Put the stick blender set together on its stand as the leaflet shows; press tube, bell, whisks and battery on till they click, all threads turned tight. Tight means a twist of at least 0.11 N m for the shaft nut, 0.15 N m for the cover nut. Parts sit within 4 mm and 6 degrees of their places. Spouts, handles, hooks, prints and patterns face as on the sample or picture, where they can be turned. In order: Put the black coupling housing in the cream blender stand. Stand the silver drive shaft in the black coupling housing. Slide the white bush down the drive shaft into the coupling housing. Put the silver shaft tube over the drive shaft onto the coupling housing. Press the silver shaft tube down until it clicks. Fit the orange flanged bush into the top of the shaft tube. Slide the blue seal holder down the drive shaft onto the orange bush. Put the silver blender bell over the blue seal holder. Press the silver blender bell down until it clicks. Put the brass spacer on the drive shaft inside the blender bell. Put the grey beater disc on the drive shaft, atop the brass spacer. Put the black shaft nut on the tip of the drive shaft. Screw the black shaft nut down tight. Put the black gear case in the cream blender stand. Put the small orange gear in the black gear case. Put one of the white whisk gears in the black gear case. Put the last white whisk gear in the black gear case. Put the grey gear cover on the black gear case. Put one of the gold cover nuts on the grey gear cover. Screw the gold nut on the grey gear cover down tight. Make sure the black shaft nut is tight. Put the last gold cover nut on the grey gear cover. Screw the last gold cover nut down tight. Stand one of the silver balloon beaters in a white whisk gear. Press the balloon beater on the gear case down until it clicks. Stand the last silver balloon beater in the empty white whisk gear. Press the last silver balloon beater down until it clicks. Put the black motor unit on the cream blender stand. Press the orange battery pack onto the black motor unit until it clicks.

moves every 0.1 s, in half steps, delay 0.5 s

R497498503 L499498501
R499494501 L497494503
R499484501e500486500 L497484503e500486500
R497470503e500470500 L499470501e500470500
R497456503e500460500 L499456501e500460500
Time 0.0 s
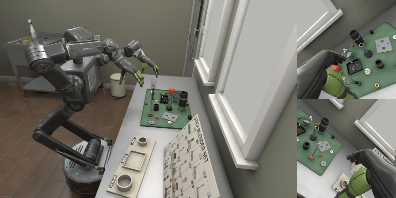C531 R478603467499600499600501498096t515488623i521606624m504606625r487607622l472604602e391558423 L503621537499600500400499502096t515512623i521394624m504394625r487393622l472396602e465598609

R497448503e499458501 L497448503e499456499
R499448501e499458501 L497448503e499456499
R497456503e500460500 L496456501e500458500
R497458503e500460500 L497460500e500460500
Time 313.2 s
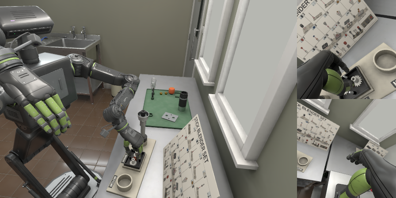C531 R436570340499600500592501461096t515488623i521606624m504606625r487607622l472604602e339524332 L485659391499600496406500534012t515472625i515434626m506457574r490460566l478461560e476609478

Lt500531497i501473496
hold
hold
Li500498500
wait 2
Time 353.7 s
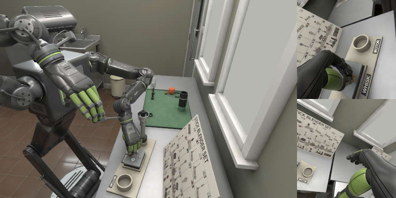C531 R455569352499600500592501460096t515488623i521606624m504606625r487607622l472604602e358524344 L480661399498600500460499592001t516462625i523444625m506446624r490460566l479461560e498600494

L497496500499416499500t501500499m500502498
L497496500499412499500t501500500m500504498e486524427
L497498500500412500500t501500500m500504498e483516421
L499496501501416499500
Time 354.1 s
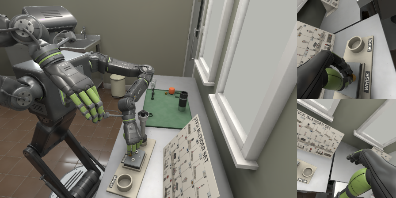C531 R455570352499600500592501460096t515488623i521606624m504606625r487607622l472604602e358524344 L480660400498600500457499590004t514462625i523444625m506441627r490460566l479461560e497602493

L499498501501434499500e479516439
L497500503500458500500e487502459
L500508503500492500500
L500516503500524500500
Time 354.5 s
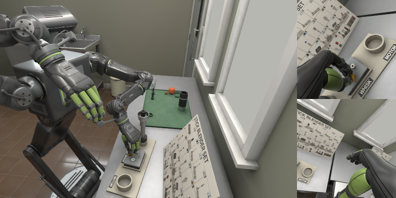C531 R455570352499600500592501460096t515488623i521606624m504606625r487607622l472604602e358524344 L480660400498600499412499548004t515462624i523444625m506442626r490460566l479461560e494607478

L499512504500556500500
L497510506500578500500e523470562
L499510504501588501500e524464572
L499510504501590501500t498500500m500497502e519468572
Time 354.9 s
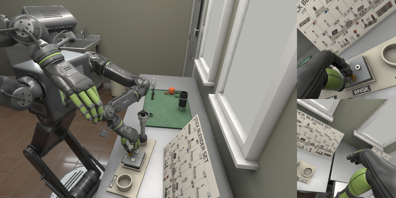C531 R455570352499600500592501460096t515488623i521606624m504606625r487607622l472604602e358524344 L480660399498600499400499508003t515462625i523444625m506444626r490460566l479461560e492609470

L500510506500592500500e513468566
L500510506500588500500m500496503
L500508506500566500500t497500500m501495503
L501506504500540500500
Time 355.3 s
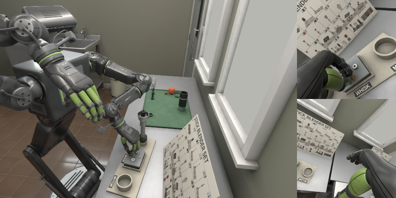C531 R455569352499600500592501460096t515488623i521606624m504606625r487607622l472604602e358524344 L480661399499600499413499550002t517462625i523444625m506446624r490460566l479461560e496603482

L501498504500508500500m501494503
L501490504500478500500t497500499
L500492503500448500500m500494503
L496494501499424499500t501500500m500499500e494528458
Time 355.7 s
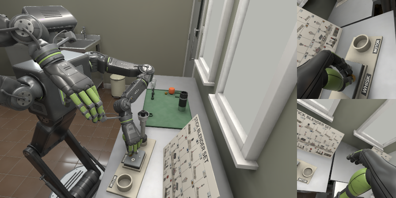C531 R455569352499600500592501460096t515488623i521606624m504606625r487607622l472604602e358524344 L480661399498600500460499592002t516462625i523444625m506447624r490460566l479461560e499595493

L496496501499414499500m500503499
L497496500499412499500m500504498e484532428
L497498500500412500500e481520419
L497498500500416500500
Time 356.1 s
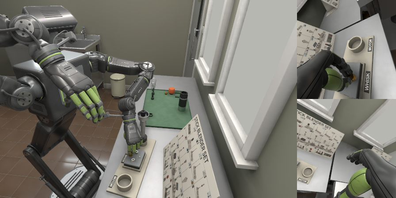C531 R455570352499600500592501460096t515488623i521606624m504606625r487607622l472604602e358524344 L480660400498600500458499591004t514462624i523444625m507441627r490460566l479461560e498597492

L499498501501436499500e480516441
L497500503501460499500
L500506503501492499500
L499516504500522500500
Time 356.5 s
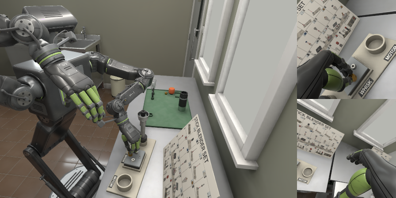C531 R455570352499600500592501460096t515488623i521606624m504606625r487607622l472604602e357524344 L480660400498600499412499547003t515462624i523444625m507444626r490460566l479461560e495603477

L499512504500554500500
L499510504501580501500
L499510504501590501500m500498502
L499510504501590501500m500497502
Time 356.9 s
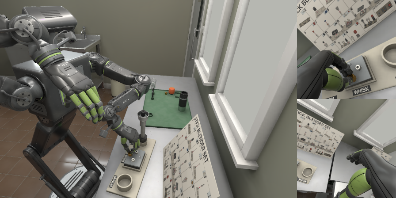C531 R455570352499600500592501460096t515488623i521606624m504606625r487607622l472604602e358524344 L480660399499600499400499508003t515462624i523444625m507444625r490460566l479461560e493606469

L499510504500592500500
L500510506500586500500m500496503e510466558
L500508506500566500500e506470534
L501508504500542500500m500495503e503480517
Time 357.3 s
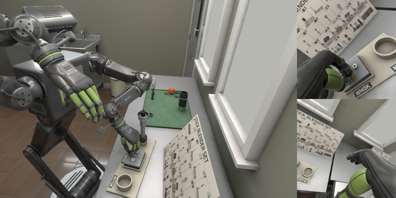C531 R455569352499600500592501460096t515488623i521606624m504606625r487607622l472604602e358524344 L480661399499600499413499550002t516463624i523444625m506446624r490460566l479461560e497601482

L501498504499512501500t498499500m500494503e501490510
L501488504499488501500
L501488504499486499500m500494503
Lt501500500m500499500
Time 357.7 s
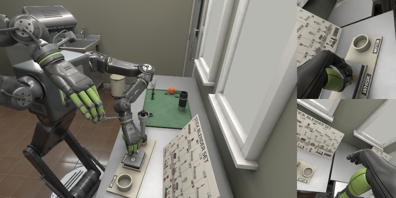C531 R455569352499600500592501460096t515488623i521606624m504606625r487607622l472604602e358524344 L480661399498600500460499592002t516463624i523444625m506446624r490460566l479461560e499594492

L497496503500500500500m500503499
Lm500503498
Lm500503499
L499498501500498500500
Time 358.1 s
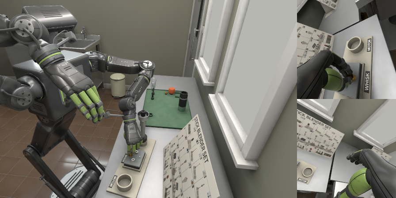C531 R455570352499600500592501460096t515488623i521606624m504606625r487607622l472604602e358524344 L480660400498600500465500594004t514462624i523444625m506441627r490460566l479461560e499593493

L499500501500486500500
L497502503501468499500
L496500501501442499500
L497498500499420499500e490532442
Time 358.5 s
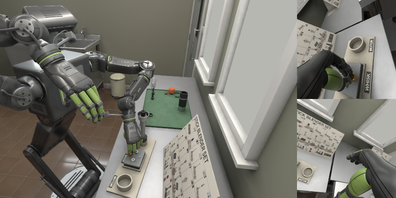C531 R455570352499600500592501460096t515488623i521606624m504606625r487607622l472604602e357524344 L480659400498600500464499593003t515462624i523444625m506443626r490460566l479461560e499593493

L497498500499412499500
L499498501500408500500e480532421
L499498501500408500500
L499498501501412499500e470532425
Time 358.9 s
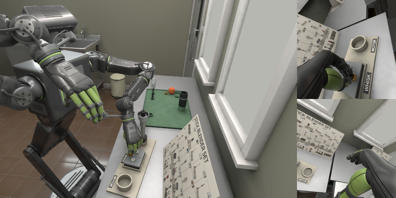C531 R455570352499600500592501460096t515488623i521606624m504606625r487607622l472604602e357524344 L480660400498600501448499585002t515462624i523444625m506444626r490460566l479461560e498597489

L499498501501432499500e477512441
L499500501501458499500e489492460
L499510504500492500500
L499516504500524500500
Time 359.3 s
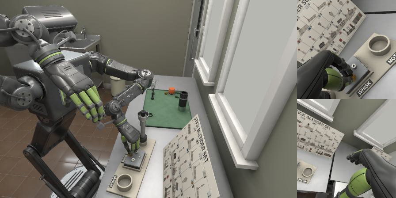C531 R455570352499600500592501460096t515488623i521606624m504606625r487607622l472604602e358524344 L480660400498600499406499535002t515462624i523444625m506444626r490460566l479461560e494604474

L500512506500560500500
L499510504501588501500m501497501
L499510504501598501500t498501500m501496502
L499510504501600501500
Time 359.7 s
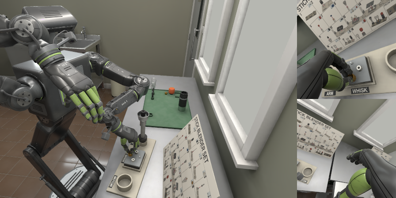C531 R455570352499600500592501460096t515488623i521606624m504606625r487607622l472604602e358524344 L480660399499600500400499493002t515462624i523444625m506444626r490460566l479461560e491605466

L500510506500602500500m501495503e517462579
L500510506500598500500
L501508504500574500500t498502500m500494503
L501506504500544500500t497502500m500493504
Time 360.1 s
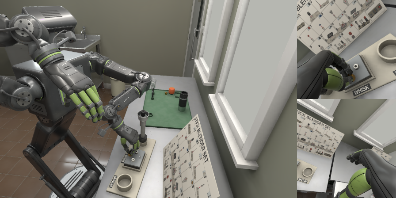C531 R455569352499600500592501460096t515488623i521606624m504606625r487607622l472604602e358524344 L480661399499600500408499540001t516461624i523444625m506447624r490460566l479461560e496600478

L501498504500508500500
L501490504500476500500t497502501m501492504
L500492503499442499500t500500501e497522475
L497496500499416499500t501499500m500498501e493532448
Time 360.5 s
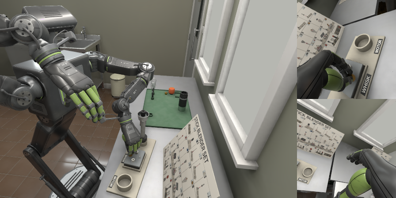C531 R455569352499600500592501460096t515488623i521606624m504606625r487607622l472604602e358524344 L479661400498600500457499590001t516462624i523445625m506447624r490460566l479461560e499591491

L497496500499404499500t502499500m500503499
L497496500499404499500m499504498e480534418
L497498500500402500500m500504498e477520412
L499496501500406500500
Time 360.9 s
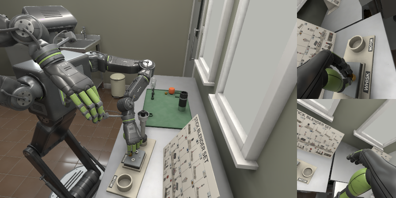C531 R455570352499600500592501460096t515488623i521606624m504606625r487607622l472604602e358524344 L480660400498600501454499589006t513464624i523444625m507441627r490460566l479461560e499593489

L497496503501428499500
L497500503501458499500
L499510504500492500500
L500516503500524500500
